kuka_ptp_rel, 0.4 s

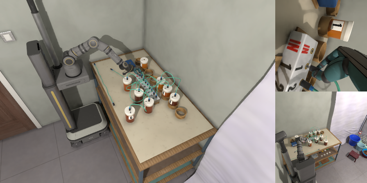R joints 9 56 -24 85 -53 -29 -8, 637 -242 82, 45 -61 -65, 77 64 -7, 2, tips 15 30 105, 13 51 107, 5 38 52. Torso joints 567. Base. Camera 58 -1353 1187, 30 61 -73, 90 -43 0

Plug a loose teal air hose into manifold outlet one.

PTP_REL {A1 -0.02, A2 0.65, A3 0.01, A4 -0.27, A5 0.77, A6 -0.16, A7 -0.58}
GRIP(0.0)
